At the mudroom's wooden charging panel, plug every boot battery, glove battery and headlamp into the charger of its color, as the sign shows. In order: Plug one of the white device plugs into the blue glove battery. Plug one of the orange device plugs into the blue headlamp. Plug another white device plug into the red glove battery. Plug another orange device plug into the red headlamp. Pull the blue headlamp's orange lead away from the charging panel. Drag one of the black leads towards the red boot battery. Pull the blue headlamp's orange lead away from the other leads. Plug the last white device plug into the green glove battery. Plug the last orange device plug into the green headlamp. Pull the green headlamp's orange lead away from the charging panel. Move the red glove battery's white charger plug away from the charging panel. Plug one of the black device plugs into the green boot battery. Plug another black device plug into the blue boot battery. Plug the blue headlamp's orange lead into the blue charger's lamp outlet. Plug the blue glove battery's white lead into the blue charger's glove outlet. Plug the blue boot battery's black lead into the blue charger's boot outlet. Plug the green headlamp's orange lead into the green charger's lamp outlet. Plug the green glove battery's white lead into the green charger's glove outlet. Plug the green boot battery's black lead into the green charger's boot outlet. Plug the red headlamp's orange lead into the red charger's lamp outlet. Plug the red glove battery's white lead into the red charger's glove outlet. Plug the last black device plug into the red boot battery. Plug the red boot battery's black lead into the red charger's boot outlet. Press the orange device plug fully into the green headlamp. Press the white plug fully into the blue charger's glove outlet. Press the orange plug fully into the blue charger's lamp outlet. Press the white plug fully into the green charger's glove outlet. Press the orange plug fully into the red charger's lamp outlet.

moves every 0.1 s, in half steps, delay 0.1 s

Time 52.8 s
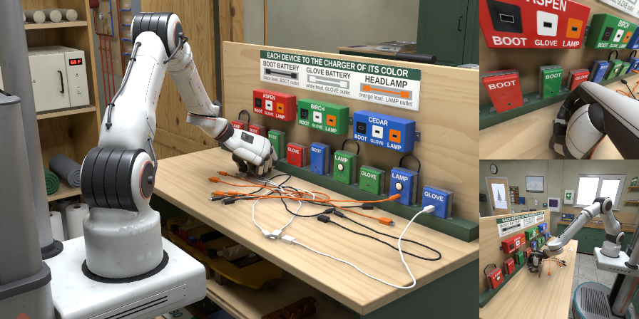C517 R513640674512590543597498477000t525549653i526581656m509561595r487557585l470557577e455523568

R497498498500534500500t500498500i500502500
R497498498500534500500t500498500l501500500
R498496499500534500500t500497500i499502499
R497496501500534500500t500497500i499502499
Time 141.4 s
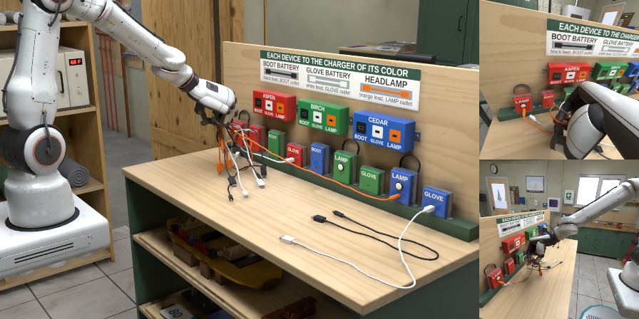C517 R482603684499590544600499504000t523549655i527569655m509564589r486561579l469560572e393497580

R493494524501496498500
R495496514
R498496503500498500500
hold
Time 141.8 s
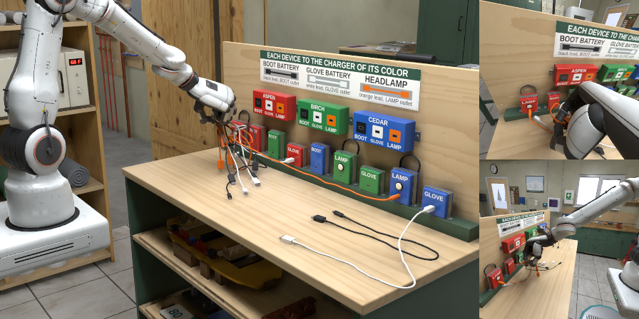C517 R482603688499590544600498506000t523549655i527569655m509564589r486561579l469560572e394497582

hold
hold
hold
hold
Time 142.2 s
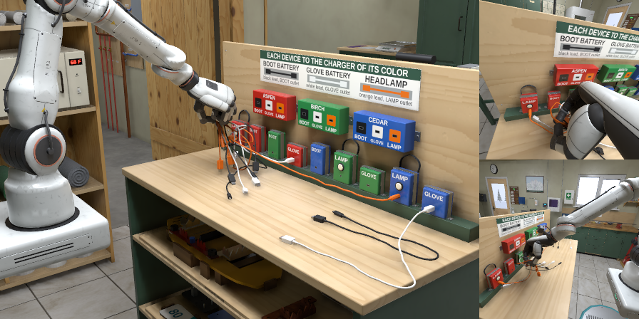C517 R482603688499590544600498506000t523549655i527569655m509564589r486561579l469560572e394497581

hold
hold
hold
hold
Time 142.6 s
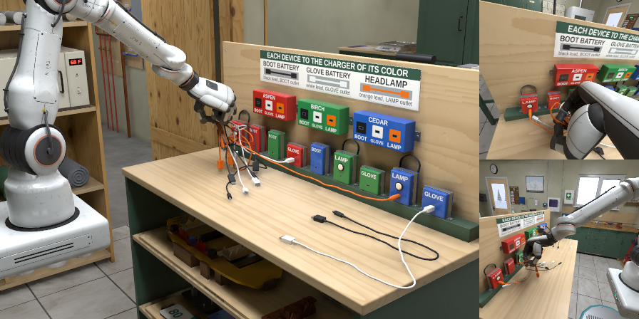C517 R482603688499590544600498506000t523549655i527569655m509564589r486561579l469560572e394497581

hold
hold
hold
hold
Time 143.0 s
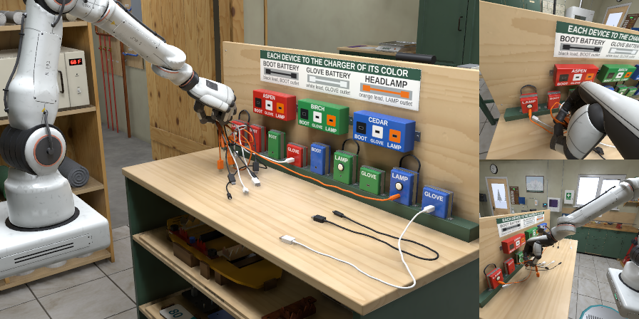C517 R482603688499590544600498506000t523549655i527569655m509564589r486561579l469560572e394497581

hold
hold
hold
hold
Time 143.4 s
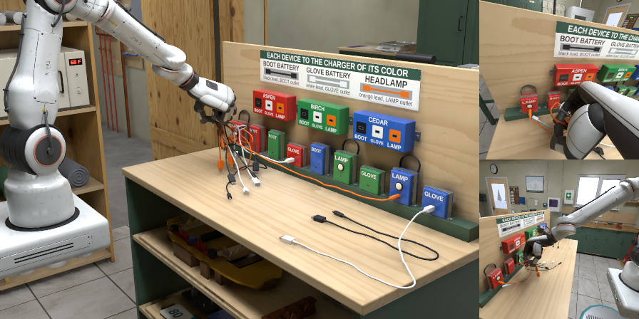C517 R482603688499590544600498506000t523549655i527569655m509564589r486561579l469560572e394497581

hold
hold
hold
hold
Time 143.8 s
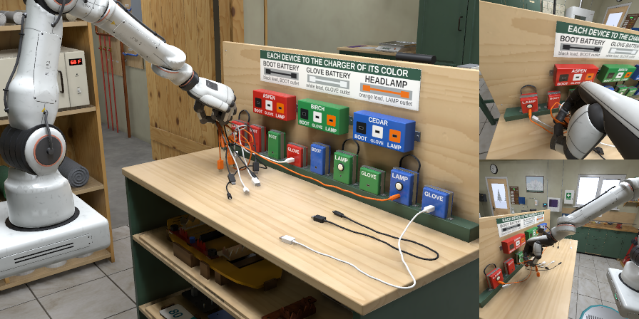C517 R482603688499590544600498506000t523549655i527569655m509564589r486561579l469560572e394497581

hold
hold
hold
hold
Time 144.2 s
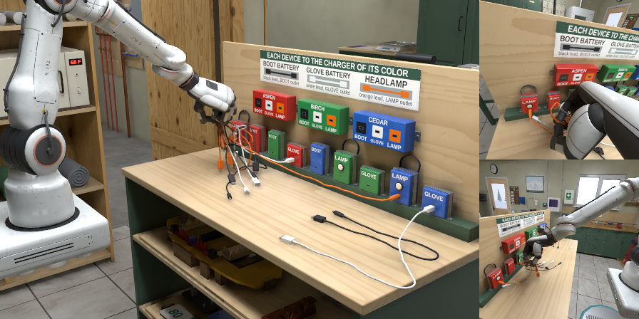C517 R482603688499590544600498506000t523549655i527569655m509564589r486561579l469560572e394497581

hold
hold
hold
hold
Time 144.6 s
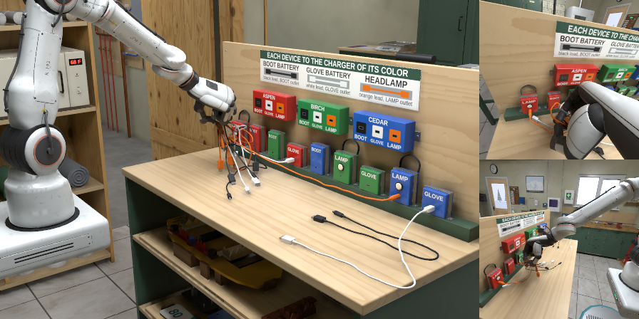C517 R482603688499590544600498506000t523549655i527569655m509564589r486561579l469560572e394497581

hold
R490500508500498500500
R482504517
R478506521500496500500
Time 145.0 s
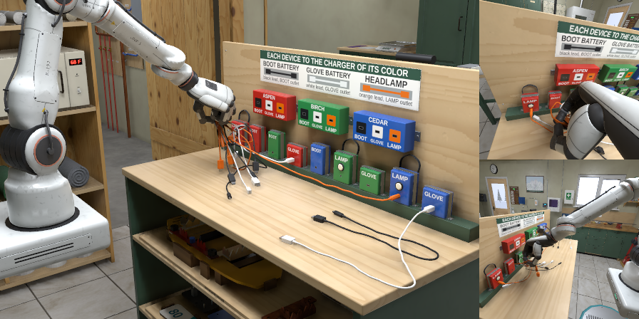C517 R480603690498590544600499507000t523549655i527569655m509564589r486561579l469560572e394497582

R478506521
R478504521502496501500
R479506520
R488502511500498500500
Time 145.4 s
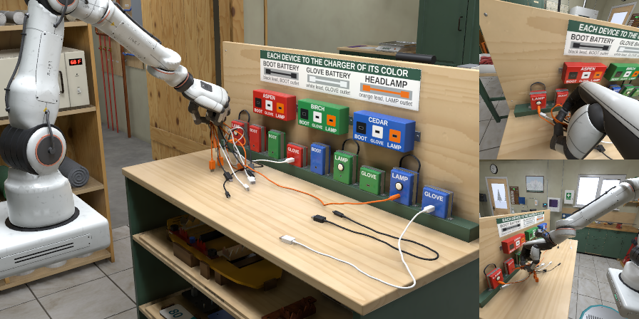C517 R476605695497589545600499509000t523549655i527569655m509564589r486561579l469560572e394498585

hold
hold
hold
R499498497
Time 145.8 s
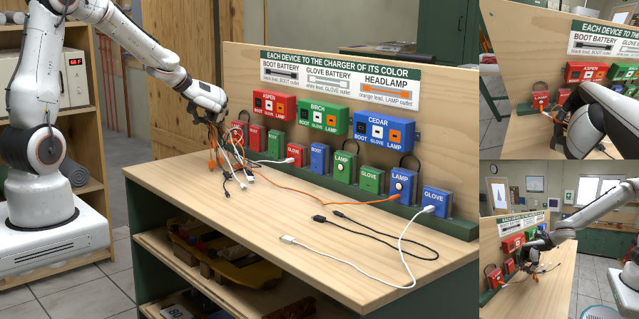C517 R475605696497590544600499509000t523549655i527569655m509564589r486561579l469560572e394498585

hold
hold
hold
hold
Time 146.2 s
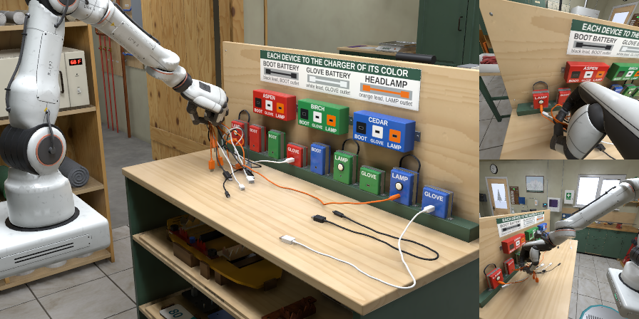C517 R475605696497590544600499509000t523549655i527569655m509564589r486561579l469560572e394498585

hold
R492520494500510500500
R484542492500520500500
R481556492500528500500
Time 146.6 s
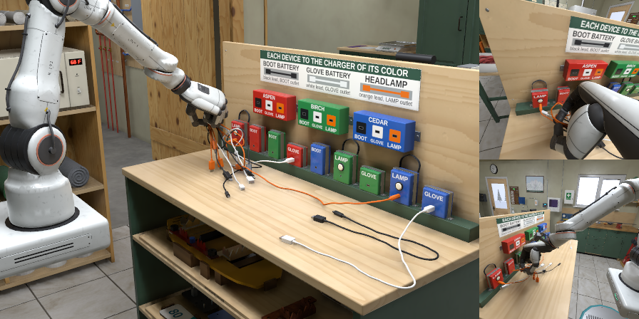C517 R474610695500590545600499502000t523549655i527569655m509564589r486561579l469560572e394499587

R486556495500530500500
R488556499500532500500
R491554499500532500500
R494552501498532499500
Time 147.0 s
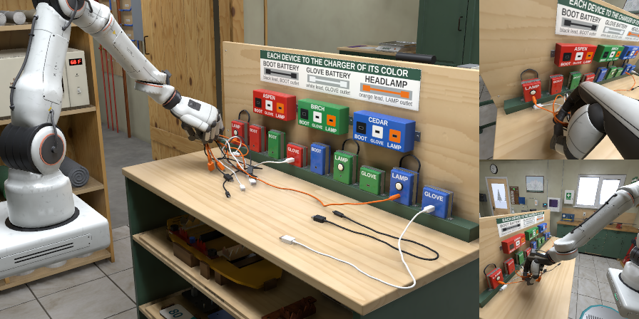C517 R472622695511589544598499479000t523549655i527569655m509564589r486561579l469560572e396502596

R496552502498532499500
R498548503500530500500
R499546502500528500500
R500538500500524500500
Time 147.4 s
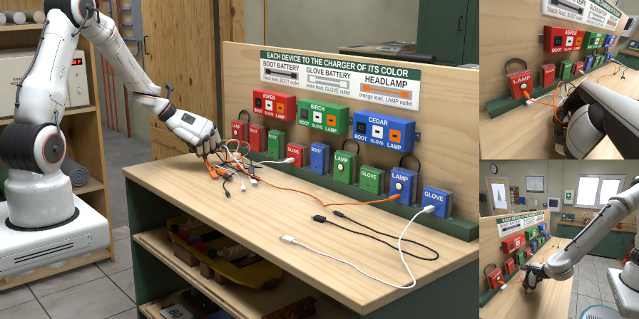C517 R472632696521589540590498457000t523549655i527569655m509564589r486561579l469560572e398509608

R500534500500520500500
R500524500500512500500
R499516497500506500500t503515493i503488493
R499506497t502508495i501498496m500500503r500499502l501499502
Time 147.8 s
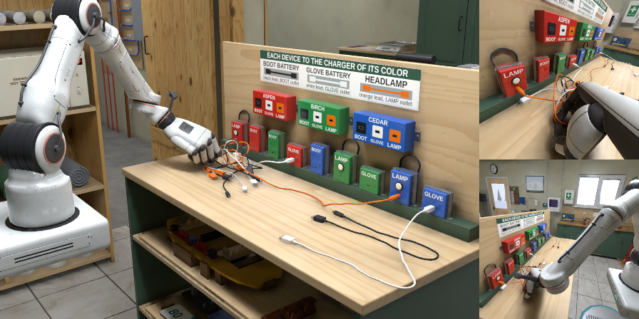C517 R472638696525589537585498448000t523549655i527569655m509564589r486561579l469560572e399513614

R499502497t501495499i498516501m500498509r500497509l501498505
Rt500485502i496527501m500496512l502496509
Rt500483501i496528502m499499511r500498511l501497509
Rt499489500i497521500m499500507r500499508
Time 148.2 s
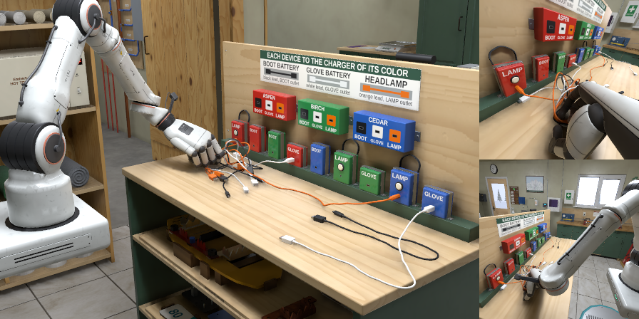C517 R472639696525589537585498448020t524537655i524595656m509561601r486557590l470555581e399513615

Rt500497499i498513500m500501504
Rm500500502r500500504l500500502
R499496497i499502500l500500501
R499480497i500499501r499500501
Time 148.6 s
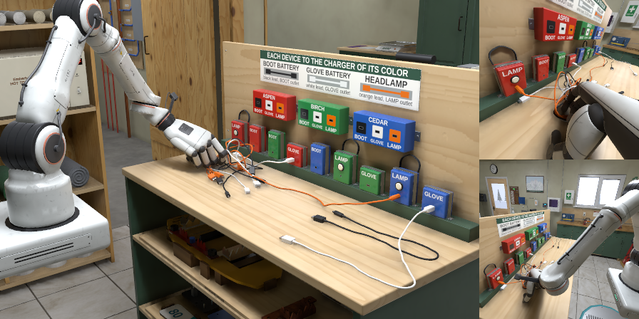C517 R472639696525589537585498448029t524533654i523607656m509562605r486557596l470555585e399513615

R498462496i500497501r500500499
R498444492i501495500r500500498
R500434483i501495500
R504428466500494500500i501496500
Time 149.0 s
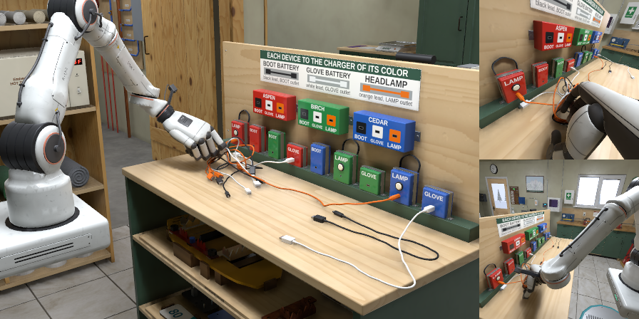C517 R472628694525589537585498448027t524534654i523602656m509562605r486557595l470555585e396508608

R504434455500486500500i500498500
R504458466
R500486486500496500500
hold
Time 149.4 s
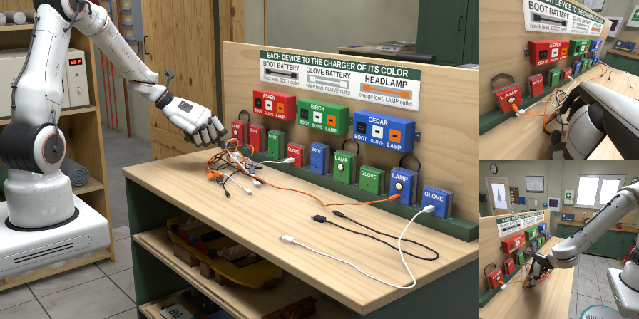C517 R472619688522589539589498454026t523534654i523600656m509562605r486557595l470555585e394503598

hold
hold
hold
R515498481500494500500t501506500i501495500
R530498462499488502500i501490500
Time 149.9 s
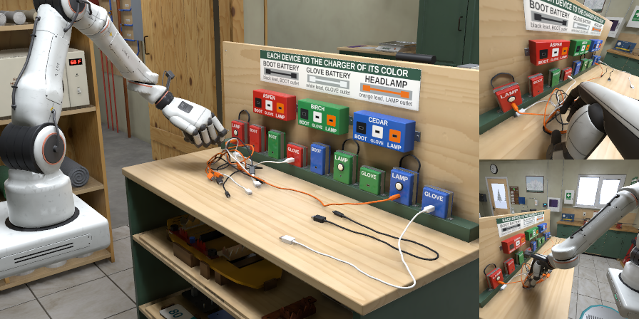C517 R472620688522589539589498454025t524534654i523600656m509562605r486557595l470555585e394502597

R546498442499484502500i500495500
R558500433500480500500t500502500i500495500
R565500421502478501500
R570500414502478501500t500502500
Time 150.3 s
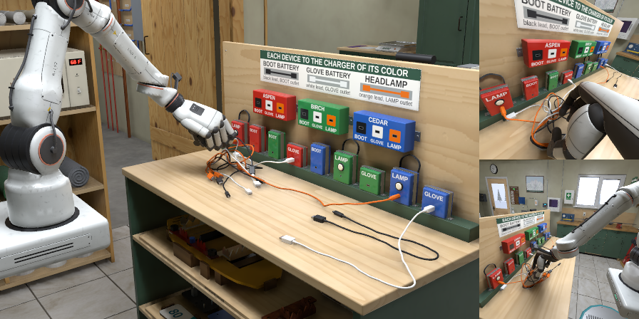C517 R483620676516590541594499467015t524540654i524592657m509561605r486557595l470555585e396499588

R574500412502480501500t500503500
R575502411502480501500t500503500i500499500
R574500412500480500500t500501499i501496499r500501498l501500499
R574498412501482498500t500501500i500499500r500500499l501500500
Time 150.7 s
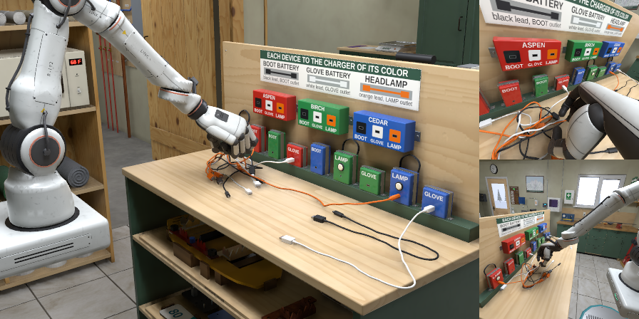C517 R498621658507590544599501483012t524543654i525590657m509561605r486557594l470555585e400498580

R572498416503482499500t500502499i500497498r500500499
R570500417503482499500t500501500i500501500r500500501l500500501
R570498422501480498500
R569494423501480498500t500500501
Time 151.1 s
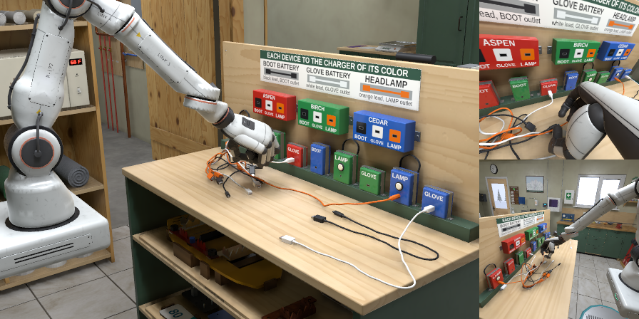C517 R513622640500589546600502498010t524544654i525589656m509561605r486557594l470555585e409500575

R566498424501480498500
R565498426501478498500
R564500427499476497500
R560500429499476494500
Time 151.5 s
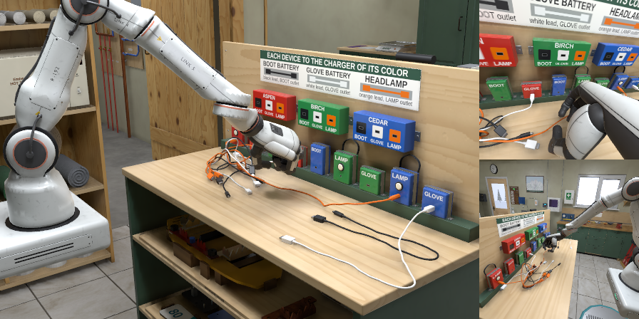C517 R527622624492589545599501516010t524544655i525590656m509562605r486557594l470555585e421505570

R550500440499478494500
R541498453499482494500
R522498474499490497500
hold
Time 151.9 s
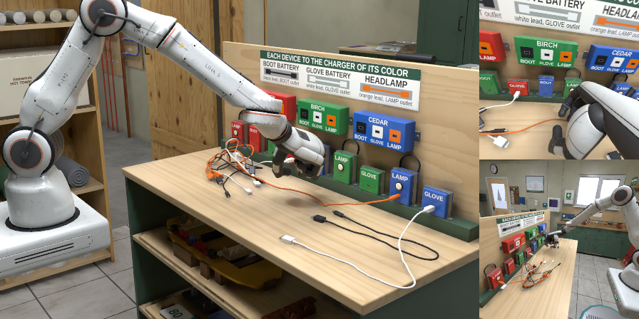C517 R538623612487589543595499531010t524544655i525590656m509562605r486557594l470555585e430510566

hold
hold
hold
hold
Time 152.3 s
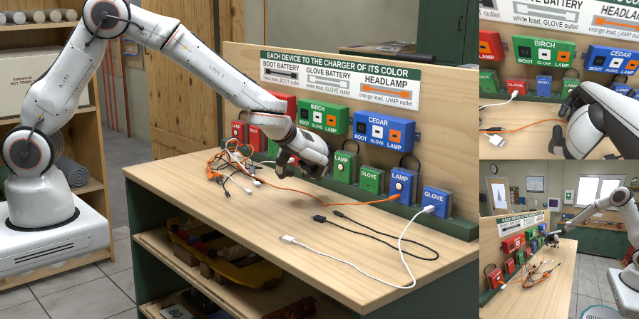C517 R538623612487589543595499531010t524544655i525590656m509562605r486557594l470555585e430510566

hold
R497498501
R496498502
hold
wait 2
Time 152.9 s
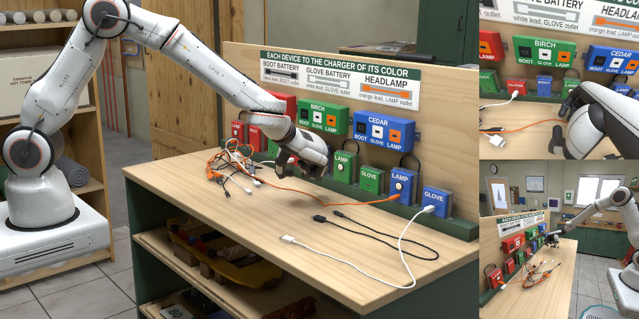C517 R537623612487589543595499531010t524544655i525590656m509562605r486557594l470555585e430510566

R490502518500492500500t500501500i500499500r500500499
R483508536500482500500t500506498i500495498m500500498r500500497l500501498
R475514555500474500500t500502500i500499500m500500501r500500499l500500499
R470516566500468500500t501505498i501495498m500500498r500500498l500500498
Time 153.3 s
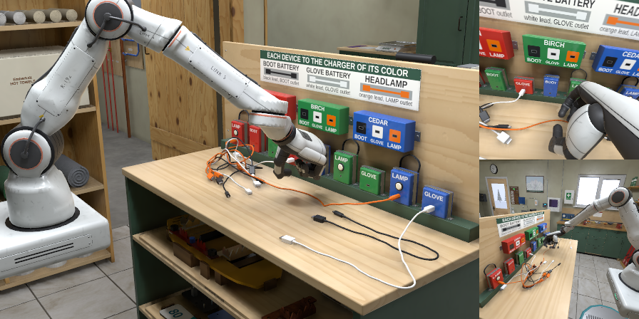C517 R534625619482589541591499542005t524548654i525587655m509561604r486557592l470556584e432511568

R466520571501464498500t500497501i500501501m500500501r500500501l501500501
R466526571501462498500t500502499i500497499m500500499r500500499l501500500
R474538553502466501500t499497501i499502501m500500502r500500502l500500501
R486546532502474501500l500500501
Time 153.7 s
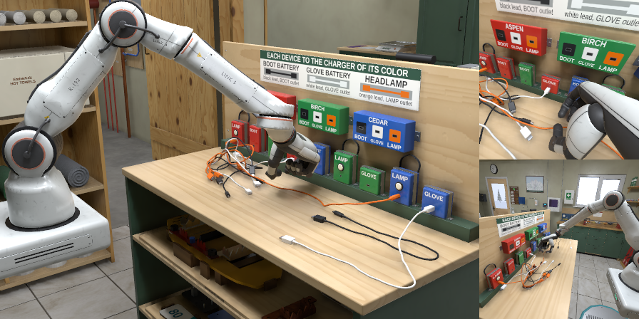C517 R527631633472590534576499565004t524548653i525586655m509561604r486557593l470555584e438517573

R494542513503484499500t500498501
R496532502
R498526496
R499520497
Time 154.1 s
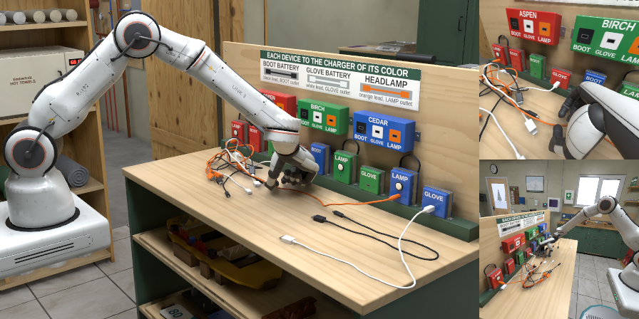C517 R527639635470589533571498570007t524546654i525588656m509561605r486557594l470556585e443522574

R500510500500502500500
hold
hold
Rt499503501i500498501
Rt499505500i500496500
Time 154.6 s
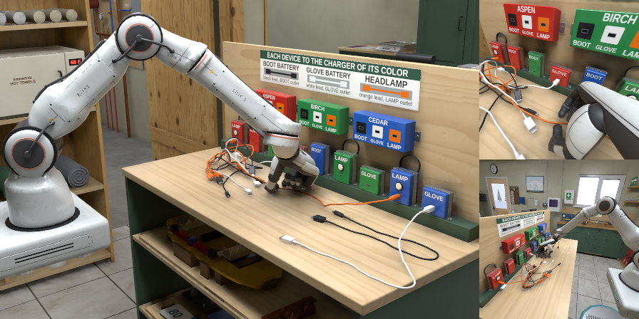C517 R527640635470589533572499570007t525546654i525588656m509561605r486557594l470556585e444523574

Rt499505500i500495500
Ri501495500
Ri501495500
Rt500502501i501495500
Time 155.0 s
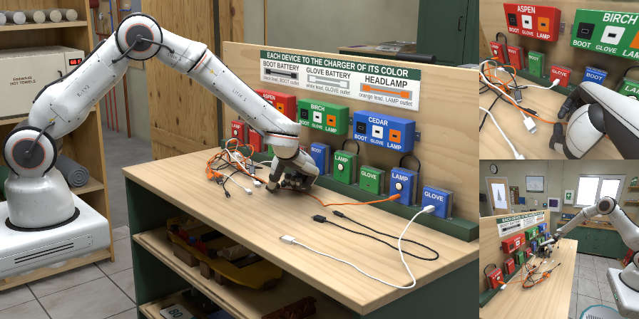C517 R527640635470590533572498570000t525551654i526583657m509561605r486557594l470556585e444523574

Rt499502501i500495500
Rt499503501i500495500
Rt499504500i500495500m500501500
Rt499504500
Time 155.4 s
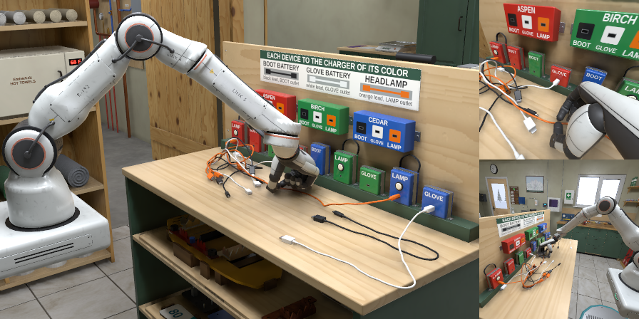C517 R527640635470590533572498570000t525553655i526577657m509561605r486557594l470556585e444523574

Rt499504500
Rt499504500i501495499
Rt499504500
Rt499504500
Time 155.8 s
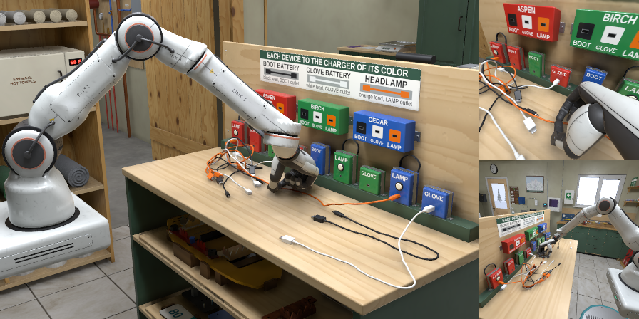C517 R527640635470590533572498570000t525557655i527574658m509562605r486557594l470556585e444523574

R496502499t500503498i501496497r500500499
Rt500509495i501490494m500500497r500500496l500500497
R496494499t501514492i503485490m500499495l501500496
R496486495t501516492i503484490m500500495r500500496l501501496
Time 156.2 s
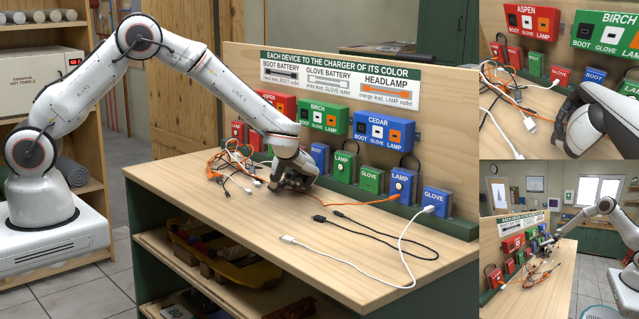C517 R527640635470590533572498570000t525557655i526574658m509562603r486557592l470556583e444522574

R503484471500506500500t501514493i503486491m500500495r500500496l501501496
R508490445500512500500t500509495i502490494m500500496r500500496
R512492433500516500500t500507496i501492495m500500496r500501496l501501497
R513494431500516500500t500507496m500500496r500501496l500501497
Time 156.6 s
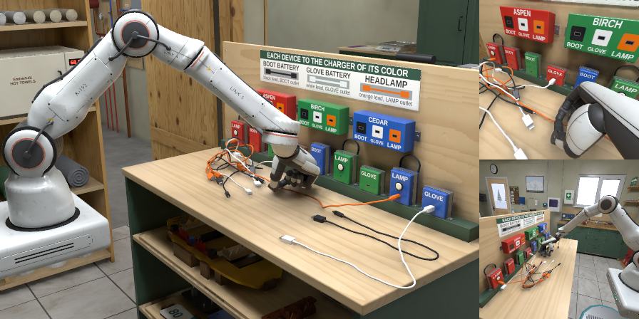C517 R528638627472590535576498565000t526557655i527574658m509562597r486557587l470557578e442520570

R512494433500516500500t500508496i501491495m500500496r499501496l500501497
R513494431500516500500t500507496i501492495m500500496r499501496l500501497
R509494429500516500500m500501496l500501497
R506494424500516500500r500502498l500501498
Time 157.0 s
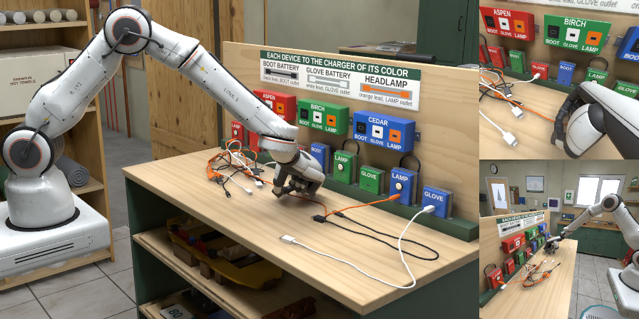C517 R531637612477589538583498555000t525557655i527574658m509562592r486558582l469558574e440518564

R505494421497518501500m500502498
R507494422497518501500t500508496i501491495r500502499
R507496425500518500500r499502499
R507496425500518500500t500507496i501492495
